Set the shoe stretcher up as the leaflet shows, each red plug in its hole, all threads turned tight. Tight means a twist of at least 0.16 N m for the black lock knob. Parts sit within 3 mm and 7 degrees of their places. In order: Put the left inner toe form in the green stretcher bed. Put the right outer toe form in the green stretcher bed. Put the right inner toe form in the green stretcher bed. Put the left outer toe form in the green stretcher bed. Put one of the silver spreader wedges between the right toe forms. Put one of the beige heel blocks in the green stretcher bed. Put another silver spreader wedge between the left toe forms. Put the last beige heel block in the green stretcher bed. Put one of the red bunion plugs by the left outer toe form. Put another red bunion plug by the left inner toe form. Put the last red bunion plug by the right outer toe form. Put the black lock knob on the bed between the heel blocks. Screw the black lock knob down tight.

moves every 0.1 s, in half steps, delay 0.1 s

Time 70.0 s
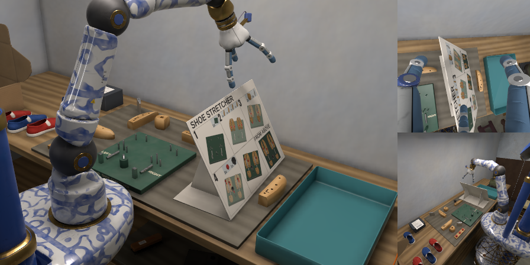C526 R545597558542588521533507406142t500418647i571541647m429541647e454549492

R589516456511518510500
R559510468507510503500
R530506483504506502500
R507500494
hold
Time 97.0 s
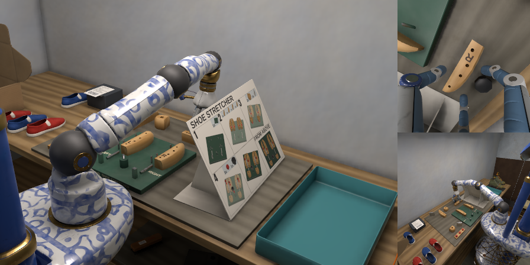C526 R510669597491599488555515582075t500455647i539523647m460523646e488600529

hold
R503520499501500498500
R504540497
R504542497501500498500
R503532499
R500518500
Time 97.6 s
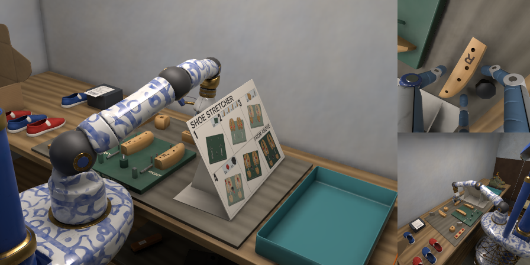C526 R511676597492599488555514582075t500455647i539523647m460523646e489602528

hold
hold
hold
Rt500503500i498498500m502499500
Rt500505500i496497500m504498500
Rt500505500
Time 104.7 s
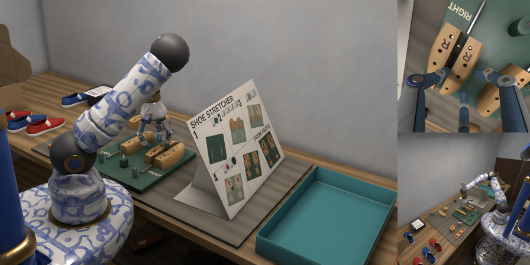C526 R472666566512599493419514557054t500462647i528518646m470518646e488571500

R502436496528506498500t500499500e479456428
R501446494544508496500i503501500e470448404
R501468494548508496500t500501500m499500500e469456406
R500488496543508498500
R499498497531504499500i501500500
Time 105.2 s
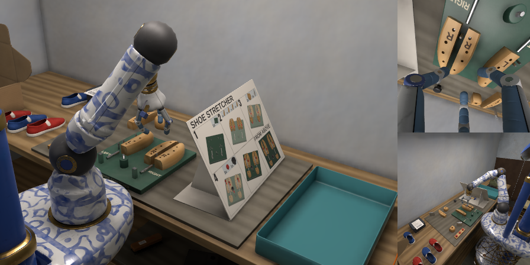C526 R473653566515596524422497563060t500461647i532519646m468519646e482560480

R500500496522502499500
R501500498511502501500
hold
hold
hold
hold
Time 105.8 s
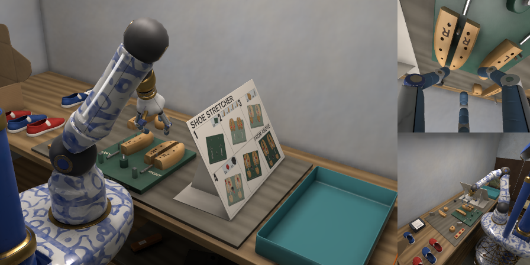C526 R473653565516592536424488563061t500461647i533519646m467519646e478557472

B500504500
B500512500
B499521500
B499529501
B499536501
B499541501
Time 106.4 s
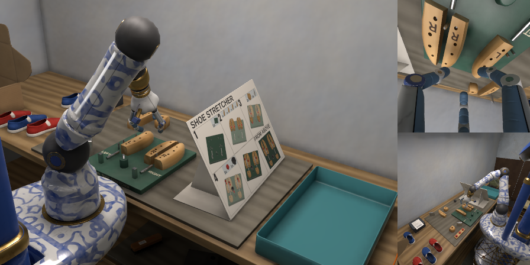C526 R466653570516592536424488563061t500461647i533519646m467519646e471557477

B499545501
B499549501
B499551501
B499551501
R500500500 B499549501
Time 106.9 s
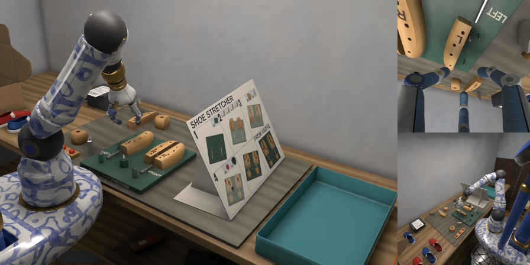C526 R444653584516592536423488563061t500461647i533519646m467519646e450557491

B499546501
B499542501
B499536500
B499530500
B499522500
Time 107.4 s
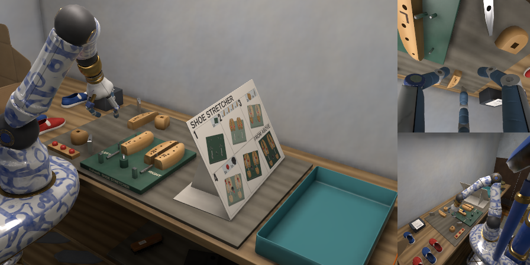C526 R424653597516592536423488563061t500461647i533519646m467519646e430557504

R501500498502500501500 B500514500
R501500498
hold
hold
hold
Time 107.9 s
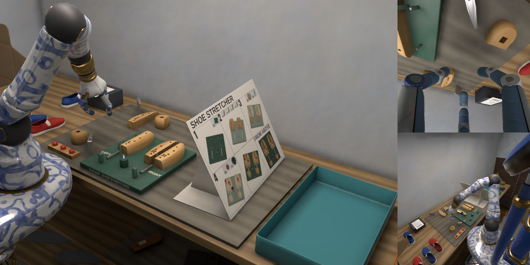C526 R419653600516592537423488563061t500461647i533519646m467519646e424557507

hold
hold
R509500513497500501500t500497500i503502500m496502500
R521500530494500499500t500494500i506503500m494503500
R537502548
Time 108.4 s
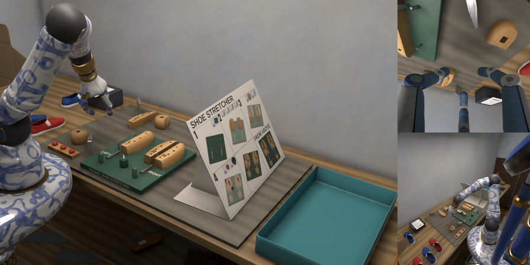C526 R419653601515592536423488563062t500461647i534520646m467519646e425557508

R547500564499502497500
R557502580499502497500e536540564
R564504590497500496500e542552575
R568512594492500498500e539562587
R566520591485502499500e528570600
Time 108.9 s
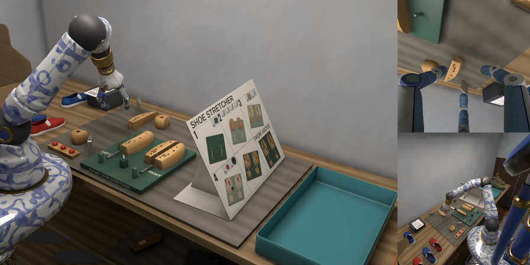C526 R433653620517593533423491564073t500456647i539522646m462522646e434567524

R557530580471502502500e513582619
R545536565458504505500e492588631
R531544548458504505500e479590625
R520548534463502504500e466582606
R512544517477500502500e474560570
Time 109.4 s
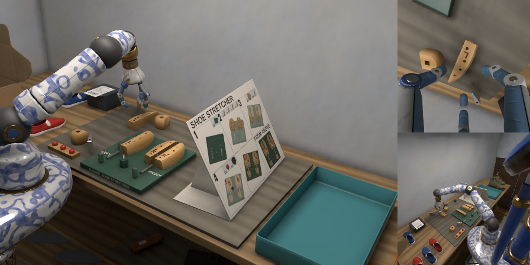C526 R446662638513599504425507566073t500456647i539522646m462522646e436589555

R505536509487500499500
R502520501
hold
hold
R502498501
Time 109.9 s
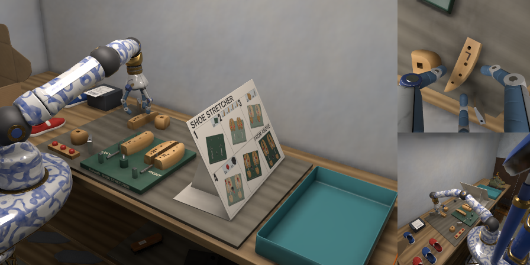C526 R447670640512599492425514564073t500456647i539522646m462522646e432598564

hold
R500504500
R501520498500502500500
R501536498
R503540499502502501500
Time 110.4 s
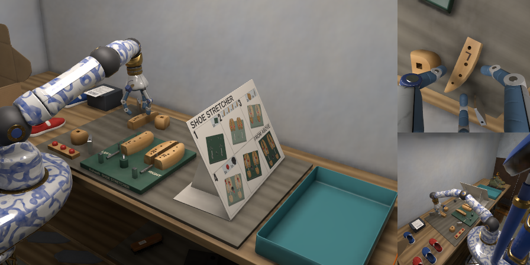C526 R447671640512599492425514565073t500456647i539522646m462522646e433599565

R501532498
R500516500
R500504500
hold
hold
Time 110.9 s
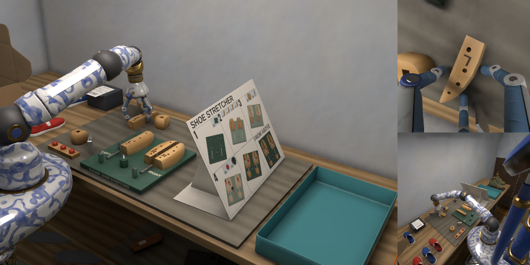C526 R448678640512599493426514566073t500456647i539522646m462522646e434601565

Rt500503500i498499500m502499500
Rt500505500i496498500m504498500
Rt500505500
Rt500505500i496498500m504498500
Rt500505500i496498500m504498500
Rt500505500i496498500m504498500
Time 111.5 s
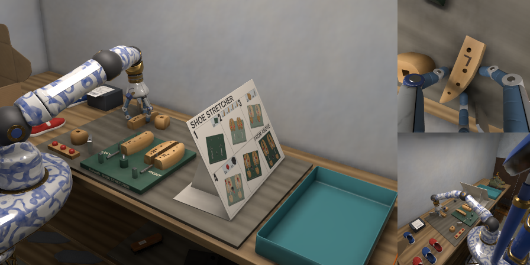C526 R448678640512599493426514566064t500461647i535520646m465520646e434601565

Rt500505500i496498500m504498500
Rt500505500i496497500m504498500
Rt500505500i496497500m503498500
Rt500500499i499499500m499500500
Rt500504499i496498499m503497499
Rt500507498i492495498m507495498
Rt500508498m508495498
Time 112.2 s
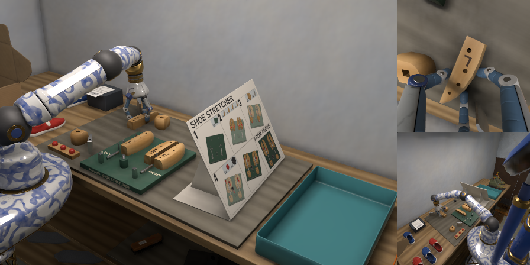C526 R448678640512599493426513566053t500466647i530518647m470518646e434601565

Rt500508498m507495498
Rt500509498i496495498
Rt500508498i497494498m503495499
hold
R500496500
R498482499
R498464495i498493499m502494499
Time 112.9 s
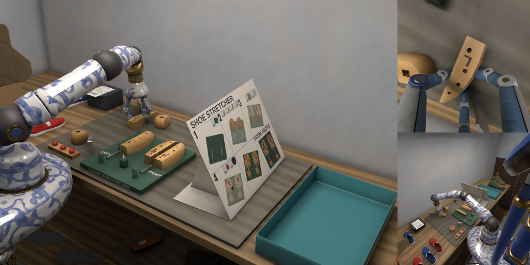C526 R448678640512599493426513566047t500467647i526517646m474517646e434601565

R499444479
R497432459e515452458
R493436430499498502500
R491448405
R490462389
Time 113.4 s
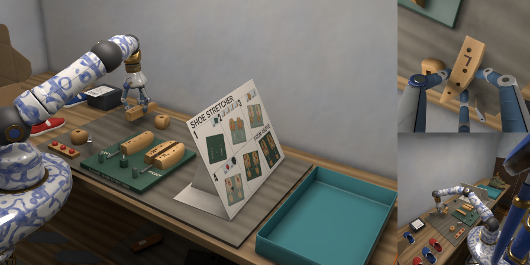C526 R447664631512599493425513565048t500467647i527517646m474517646e436590555

R488476384i498493498m501494499e514436396
R488488384e508448398
R487496386496498503500
R489502397
R492506414
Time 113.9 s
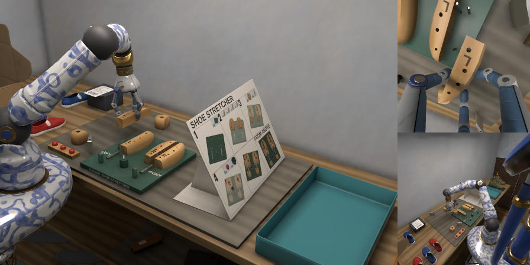C526 R444658601512599493425513564048t500467647i527516646m474516646e439573527

R494512438499500502500
R496514463
R499510484
hold
hold
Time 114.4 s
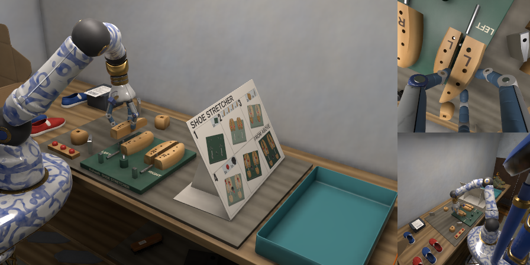C526 R443661587511599493424513564048t500467647i527516646m474516646e437567516

Rt500509497i499494499m500494499
R500500500
R499508497498500499500
R497516496499500497500e507506503
R497522496499500497500
R499524497
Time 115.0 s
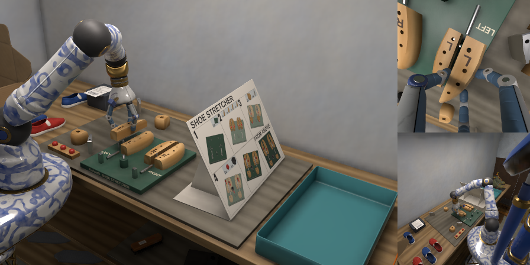C526 R443663586512599492424514564048t500466647i527516646m473516646e438568517

R498520499
R500514500
hold
hold
hold
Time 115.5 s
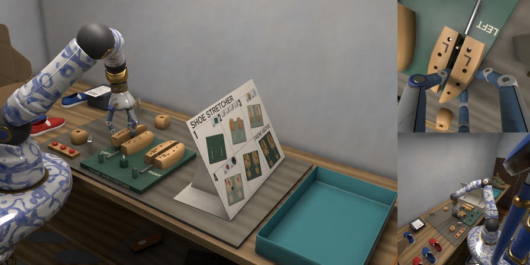C526 R442668586512599492424515564048t500467647i527516646m473516646e439570518

hold
R500508500
R500516500
R500518500
R500514500
hold
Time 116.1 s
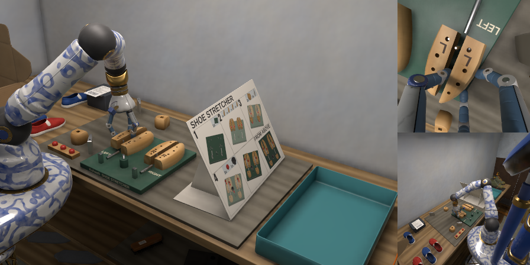C526 R442671586512599492425515564048t500467647i527516646m473516646e440571519

hold
hold
R497500501t500505499i500497500m501497500
R495498502t500501500i499500500m501500500
R495496502t500499500i501500500m499500500
R496490503t500499500i502501500m498501500
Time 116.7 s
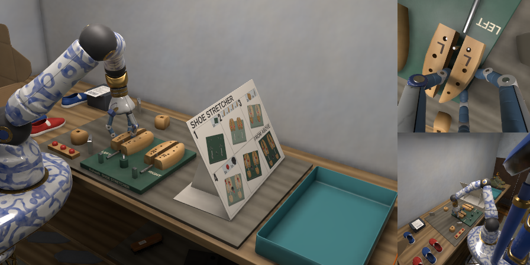C526 R442672586512599492425515564049t500465647i527516646m473516646e440571520

R496476503t500499500m497501500
R498464508505498498500t500499499i503502500m497502500
R499462522516490494500t500499499e488482474
R499466539528482491500i502501500m498501500
R500474555536476488500i502501500m498501500
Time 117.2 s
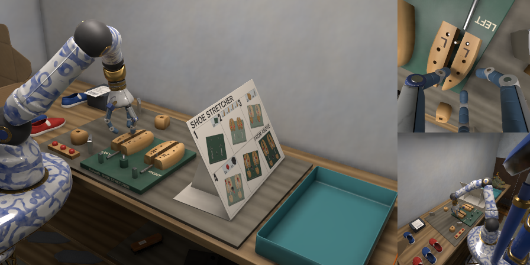C526 R441665589515599498423513562055t500463647i530518646m470517646e437568517

R499482568540470486500i502501500m498501500
R497488581533466487500
R498492590524464487500e517520526
R500494599515464487500e524532547
R500496604508464488500e523540564
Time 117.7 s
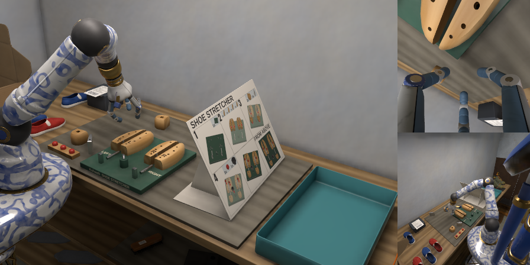C526 R441660609521593531409507541059t500462646i532519646m468519646e437568516

R500498604501464487500e519544573
R500502604497464488500e514548579
R500502604494464489500m499500500e507552585
R500502604493464488500e497556591
R502500605484466488500e482562604
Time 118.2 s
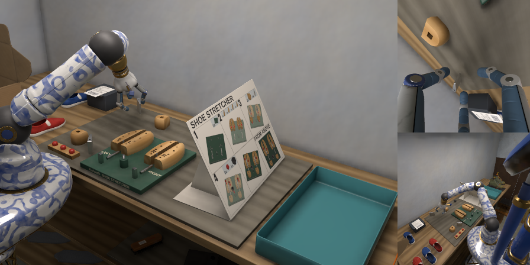C526 R441659637518591538402516509059t500462646i532519646m468519646e442580536

R502502600476468489500e464566618
R498506590473472492500
R496510573474478494500
R498514552480484495500
R498518532486490496500
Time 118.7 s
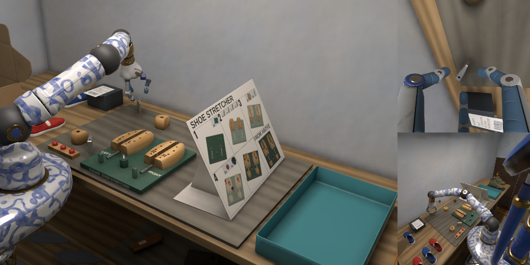C526 R441660661516596523405521478060t500462646i532519646m467519646e431598566

R500512513495494497500
hold
hold
hold
R500508500t500503500i499499500m502499500
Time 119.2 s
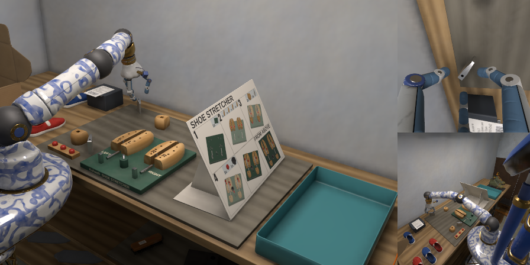C526 R441663665516597518406521471060t500462646i532519646m467519646e425603573

R500516500500502500500t500508500i494496500m506496500
R500524500t500503500i497498500m503498500
R500528500t500512497i485491496m515492496
R501526498t500503500i498499500m502499500
R501520498t500504501i498498501m502499501
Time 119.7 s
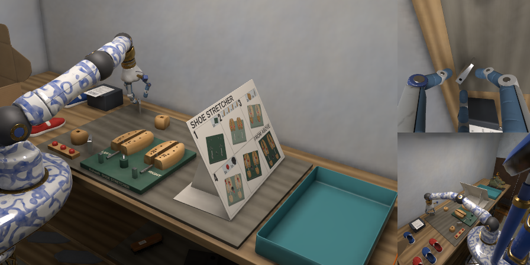C526 R441667665516597518406521472047t500468646i527516646m473515645e425605573

R500514500501502498500t500504499i495497499m505497499
R500510500t500516494i480488491m520488491
R498504499500500500500t500502500i498499500m502499500
Rt500495502i506504503m494504503
R500500500t500491504i513507506m487507506
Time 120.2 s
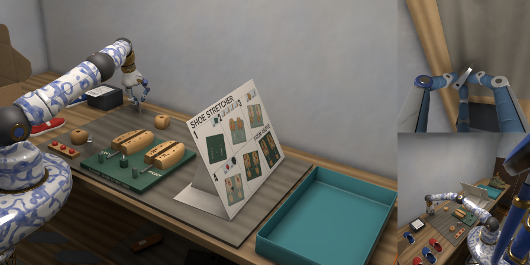C526 R441671665517597518406522473017t500480643i513508642m487508641e426606573

Rt500495502i507504503m493504503
Ri503501501
hold
Rt500504500i497498500m503498500
Rt500506499i494497499m505497499
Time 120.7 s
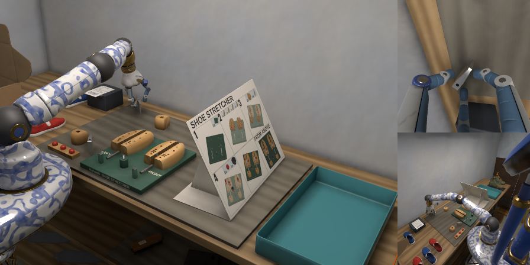C526 R441671665517597518406521473041t500472647i524514647m476514647e426606573

Rt500506499
Rt500506500i495497500m505497500
Rt500505500i496497500m504498500
Rt500505500i496498500m504498500
Rt500505500i495497500m504497500
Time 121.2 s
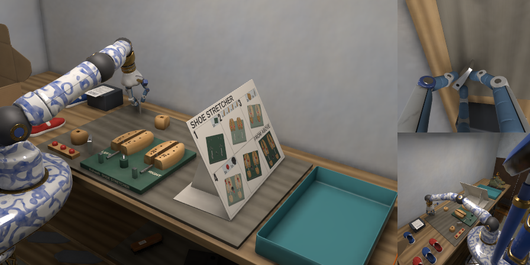C526 R441671665517597518406521473024t500480647i517510647m482511647e426606573

Rt500501500i495497500m504497500
Rt500501499i499499499m501499499
Rt500505497i496497497m504497497
Rt500508497i495496497m505497497
Ri495496497
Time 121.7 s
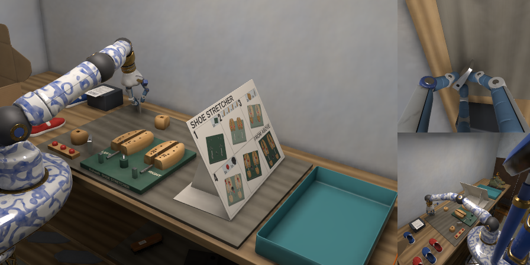C526 R441671665517597518406521473018t500482646i513509646m486509646e426606573

Rm503496499
Ri497495498
Rm501496499
R500496500
R501480498i499495498m501496498
R503460495500504500500
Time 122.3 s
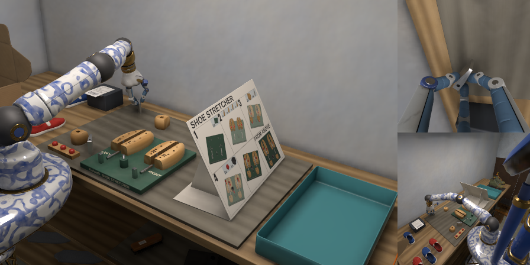C526 R441671665517597518406521473016t500483647i512509646m487509646e426606573

R506440483502516505500
R509428471503530508500e514466476
R514434456504544511500i499495499m500495499e524460463
R517448444504554515500
R520462439505560518500
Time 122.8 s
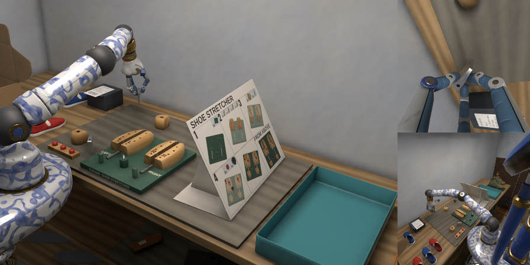C526 R443656659516597517402517493016t500483647i512508645m487509645e429598567

R521472437503562517500
R519482436503564517500
R519488436503564517500
R520492434501564516500e524476445
R520496434499564515500e521478446
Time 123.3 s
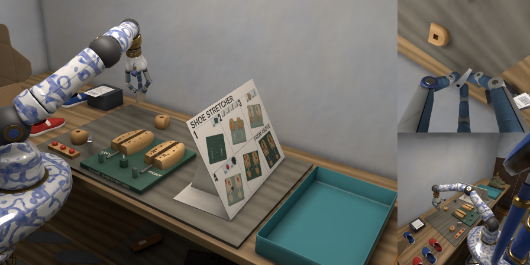C526 R448650643510598514412502548016t500482647i512508645m487508645e436587553

R522498435499564515500e517476446
R522498435500564513500t500507497i500495499m499496500e513474449
R522498435500564513500
R519498436498564514500
R519498436496562514500
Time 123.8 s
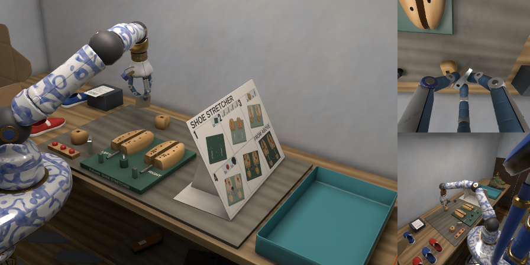C526 R453649625504599511456492589016t500482647i512508646m486508646e440579537

R521500437496564514500
R521500437497564512500
R521498437497564512500e496480456
R519498436495564511500e495482458
R519498436494564513500
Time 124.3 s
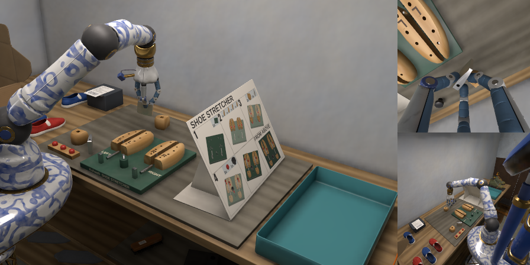C526 R459649608499600508515492599016t500482647i512508646m486508646e439572525

R521498437492564512500
R521498437493564510500
R519500436491562509500
R520500434491564509500e488484470
R521500437491564509500
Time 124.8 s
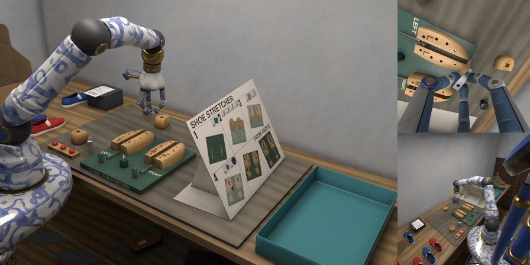C526 R464649591493600505569501573016t500482647i512508646m486508646e436566516

R521498437489564508500
R519498436488562507500
R519498436488562507500
R520500439488562507500e489490481
R520500439488562507500e491492482
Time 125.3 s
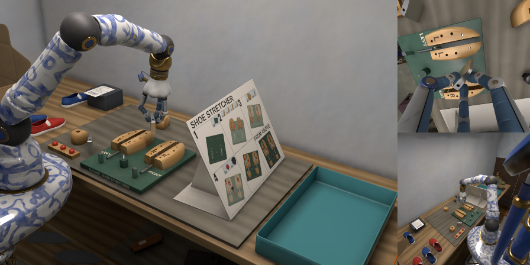C526 R469649573487599502597512520016t500482647i512508646m486508646e431562510

R521500437486564507500e489492486
R519500436485562504500e490492489
R518504442487556505500
R516508452489548504500
R512510466490534502500
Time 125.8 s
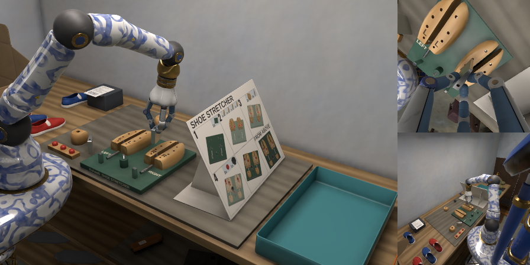C526 R474650556482598499591516463016t500482647i512508646m486508646e429560506

R506512478493522501500
R502508490
hold
R500500500500500500500m501496499
R500500500
